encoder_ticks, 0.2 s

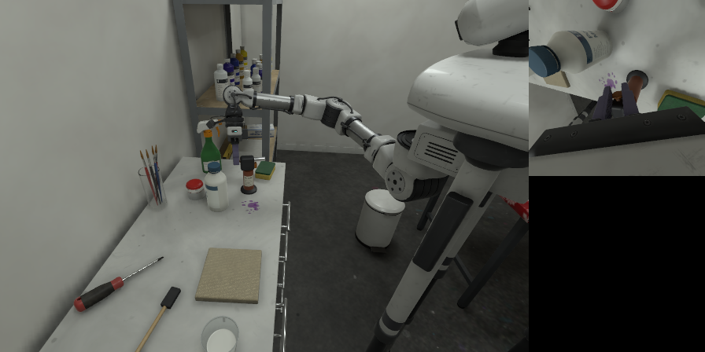R joints 23 97 -83 78 -61 98 2, 736 215 991, -33 21 -92, 77 -50 -39, 18. Torso joints 610. Camera 55 643 1463, 64 -53 -56, -63 -78 1
2311,3153,1107,2938,1352,3165,2074,18,610

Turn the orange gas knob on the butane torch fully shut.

2319,3186,1089,2997,1295,3134,2105,14,610
